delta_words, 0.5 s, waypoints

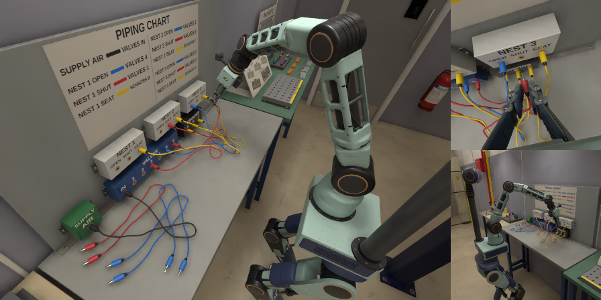R -12 508 871, -41 89 18, 42 1 91, 13. Base. Camera 696, 5 67 74, 100 -8 0

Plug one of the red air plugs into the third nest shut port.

R left 24 down 10 away 15 tipaway 1 cw 1 close 13 B500500500
